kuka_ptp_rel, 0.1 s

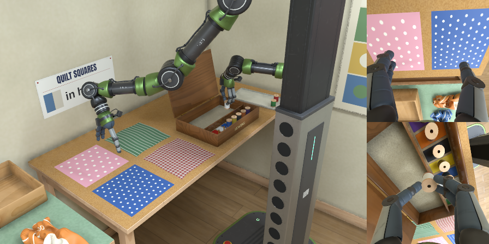R joints -27 -16 109 -29 -63 -132, 397 -113 144, 1 -1 -100, -97 25 -1, 22, tips 0 -19 145, 12 19 147, -12 21 147. L joints 41 32 52 -27 -114 -45, 442 594 167, 0 0 -100, -100 0 0, 126, tips 0 75 145, 12 -74 147, -12 -74 147. Torso joints 839. Base. Camera -760 1213 965, 66 -58 -48, -67 -74 -4

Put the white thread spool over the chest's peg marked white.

R: PTP_REL {A1 -3.71, A2 -0.14, A3 0.13, A4 -0.85, A5 -0.98, A6 2.07}
R: GRIP(7.4)
